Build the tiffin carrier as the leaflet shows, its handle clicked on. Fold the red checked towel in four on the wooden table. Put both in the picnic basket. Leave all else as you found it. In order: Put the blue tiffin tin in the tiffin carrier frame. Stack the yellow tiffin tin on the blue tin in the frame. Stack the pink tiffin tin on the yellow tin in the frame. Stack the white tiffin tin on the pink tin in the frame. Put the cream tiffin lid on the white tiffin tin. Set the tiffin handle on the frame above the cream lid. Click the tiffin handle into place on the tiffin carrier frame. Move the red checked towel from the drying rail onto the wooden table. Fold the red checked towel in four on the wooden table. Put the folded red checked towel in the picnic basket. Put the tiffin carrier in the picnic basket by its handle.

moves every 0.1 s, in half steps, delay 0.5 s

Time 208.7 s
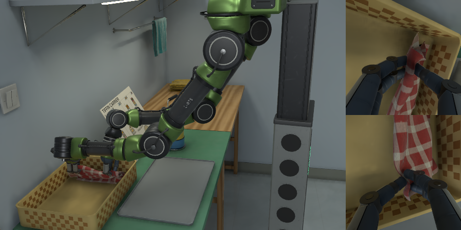C520 R430676576489594532530473591000t500498645i512509650m488518644e524618604 L393676585488589544510457590002t500520644i512500645m488501645e483620531

Rt500485500i500508497m500509502 Lt500504501i500481502m500480502
R503498492t500470500i500522497m500514502 Lt500513502i500469502m500473502
R502494497500500500500t500468501i500525498m500513502 L502494501t500516502i500469501m500469501
R503494499t500479500 Lt500511501i500480500
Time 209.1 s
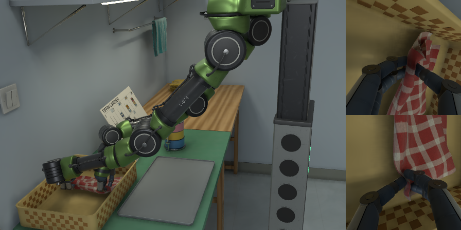C520 R427685562489592537529467590000t500498645i512509650m488518644e513604592 L390686571490585552509449585002t500520644i512500645m488501645e473613523

Rt500492500i500509500 Li500491500m500489499
Ri500502500 Li500498500
hold
L506496502m500497500
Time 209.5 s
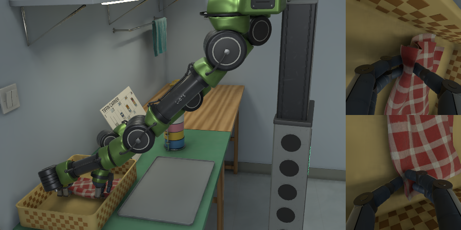C520 R426687559489592537529467590028t500479645i512520647m488527646e511600590 L389687568490584553509448585028t500527645i512480647m488482647e471610523

R505496503
R507494504
Lm500498501
hold
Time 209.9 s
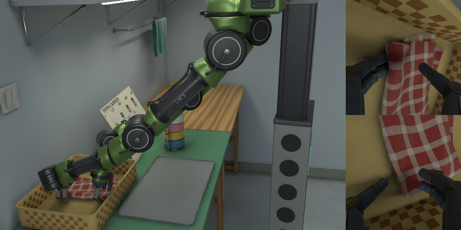C520 R426687558489592537529467590050t500465645i512533647m488533647e510600590 L388687568490585552509448585049t500534646i512467647m488469646e470610523

hold
hold
hold
Lm500497501
